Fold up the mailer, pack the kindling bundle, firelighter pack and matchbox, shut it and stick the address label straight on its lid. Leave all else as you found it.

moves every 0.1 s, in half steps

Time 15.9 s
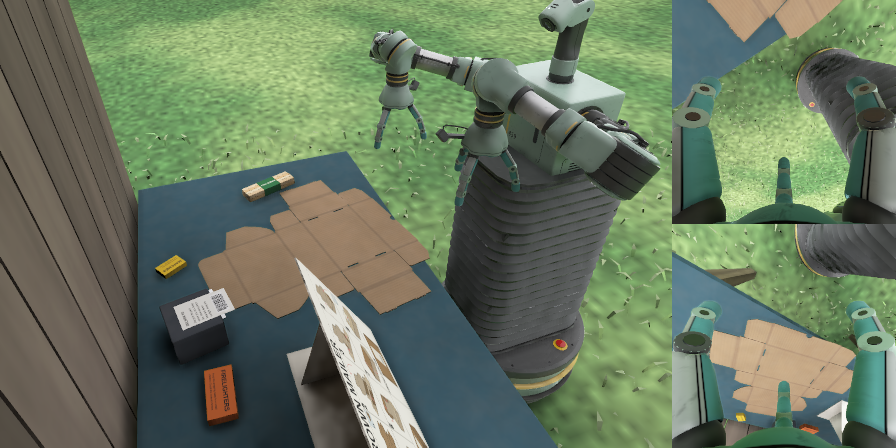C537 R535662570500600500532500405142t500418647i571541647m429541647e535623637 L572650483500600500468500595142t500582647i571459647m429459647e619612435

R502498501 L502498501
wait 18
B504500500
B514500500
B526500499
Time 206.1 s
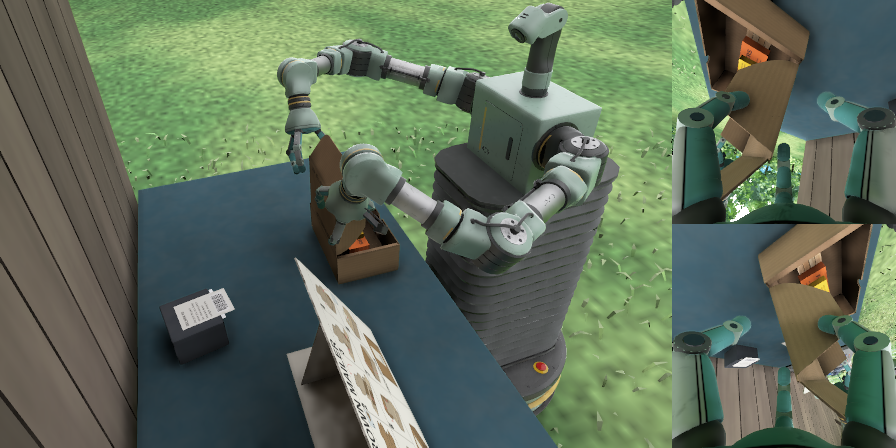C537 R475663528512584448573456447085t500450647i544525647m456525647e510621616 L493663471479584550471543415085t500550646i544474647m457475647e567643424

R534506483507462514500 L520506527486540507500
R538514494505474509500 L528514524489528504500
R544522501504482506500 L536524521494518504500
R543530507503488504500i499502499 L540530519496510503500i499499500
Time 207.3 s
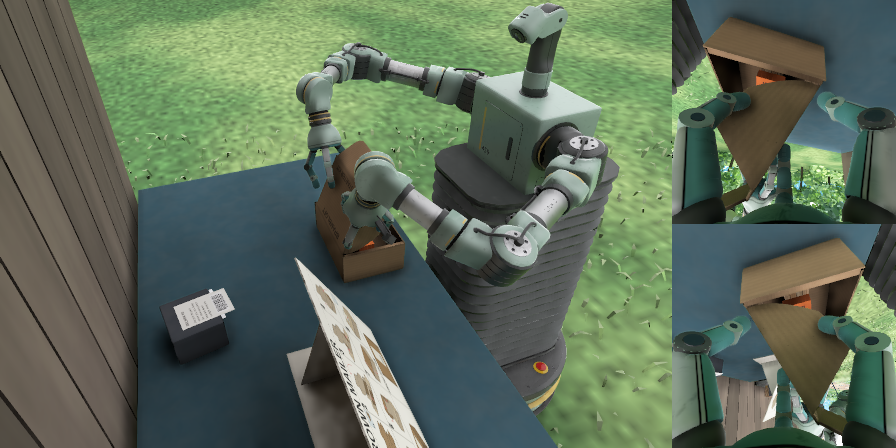C537 R489674529516588454586465463086t500450647i544526647m455525647e510625619 L505675478488588547451536421085t500550646i543474647m455475647e571649421

R504500502500502500500 L504500500500496500500m502500500e496512505
R509512509497512496500 L512510497504486500500e511532494
R515526516494524493500m504500500 L522524495508474497500i500499500e527548484
R520536523493532490500 L532534493510468498500
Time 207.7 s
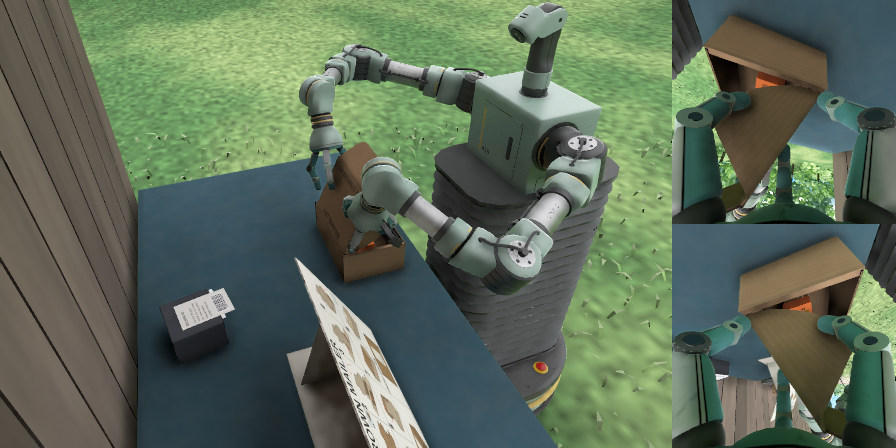C537 R490677530514586451581462456086t500450647i544525647m455526647e511627622 L507677477484586548459539417085t500550646i544475646m456475647e573653420

R524538524493534492500 L536538495510466498500
R524534524497530492500e513522539 L534534494508472497500i500499501
R521528525502520492500e510512527 L531530490503480493500
R519524531513498491500e500498500 L534524485496502485500
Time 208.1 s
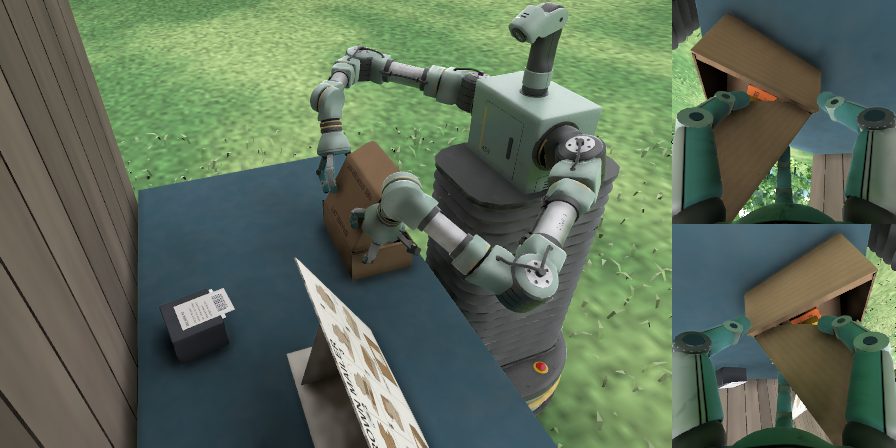C537 R494683535510585448571457444086t500450647i544525647m456526647e514631631 L513684475479585548474543413086t500550646i545474647m455474647e581662416

R520520533521476488500m504499500e492490479 L534520483490522478500m503501499
R521522525518474491500 L532522488491526481500m503501500
R521524516 L525524498
R516516508i500499500m504499499 L516516503i500501500m503500500
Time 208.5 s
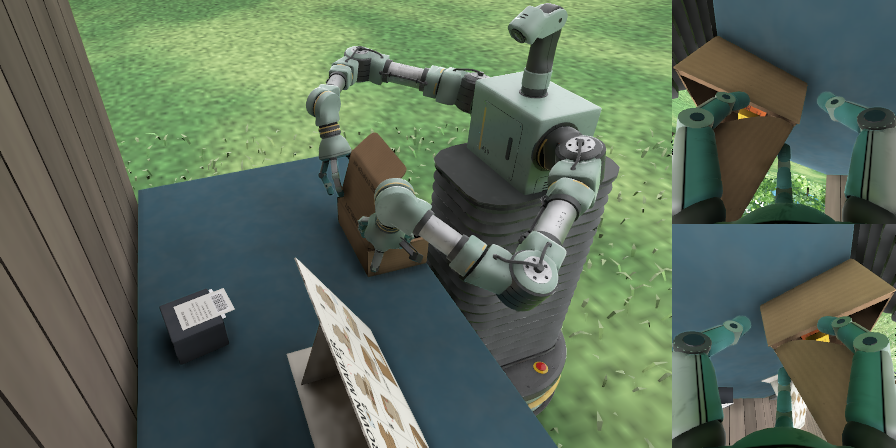C537 R497688539520588458575458449084t500450647i543526647m457525647e513631629 L518688474493588546468542415085t500550646i544474647m456475646e580659415

R507502503502500501500m503499499 L508502502
R491478496 L491476496497500501500
R475458493 L476458491
R468450489m498500501 L468452489m499500500
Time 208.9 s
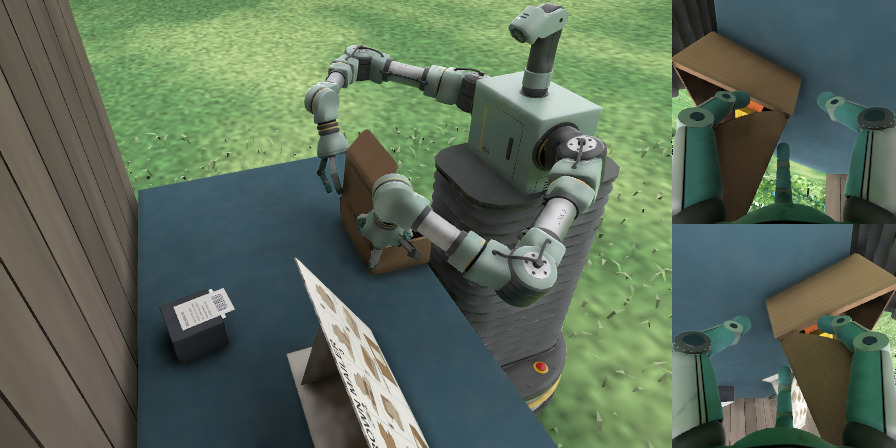C537 R495684539520589459575459448083t500450647i544525647m459525646e513629628 L516684473493589546468541415084t500550646i545475647m458475646e579657416

R467456496i500501500m497501501 L469458486
R466464515 L482464467m498500500
R464468539 L491470447i499500499
R466460559503496504500i500501499m499500500 L494474429499500502500
